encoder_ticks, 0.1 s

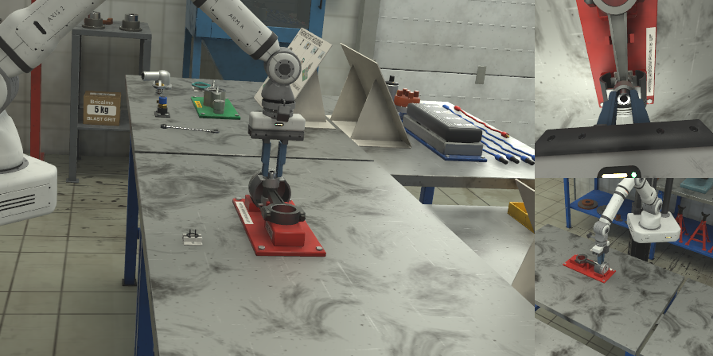R joints 45 39 92 0 50 85, 477 -411 98, 0 0 -100, -76 65 0, 19. Torso joints 531. Base. Camera -865 -1431 584, 76 58 -29, 63 -77 9
2556,2486,3090,2051,2617,3020,19,531,0,0,2048

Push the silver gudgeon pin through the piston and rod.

2556,2487,3090,2051,2617,3026,36,531,0,0,2048
